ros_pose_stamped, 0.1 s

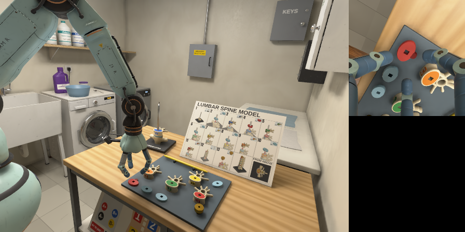R 268 -326 910, 0 0 -100, 99 -15 0, 48, tips 0 -30 145, 28 17 147, -28 17 147. Base. Camera -236 -671 1314, 89 35 -30, 38 -92 6
pose: {position: {x: 0.2682, y: -0.3259, z: 0.9103}, orientation: {x: -0.758, y: -0.653, z: 0.000, w: 0.001}}
gripper: {position: 0.0480}
thumb: {thumb_x: 0.0000, thumb_y: -0.0303, thumb_z: 0.1455}
index: {index_x: 0.0283, index_y: 0.0167, index_z: 0.1470}
middle: {middle_x: -0.0283, middle_y: 0.0165, middle_z: 0.1468}
base: {forward: 0.0000, left: 0.0000, turn_left: 0.000}

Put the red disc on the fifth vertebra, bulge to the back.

pose: {position: {x: 0.2682, y: -0.3259, z: 0.9098}, orientation: {x: -0.758, y: -0.653, z: 0.000, w: 0.001}}
gripper: {position: 0.0481}
thumb: {thumb_x: 0.0000, thumb_y: -0.0318, thumb_z: 0.1464}
index: {index_x: 0.0279, index_y: 0.0166, index_z: 0.1469}
middle: {middle_x: -0.0282, middle_y: 0.0162, middle_z: 0.1463}
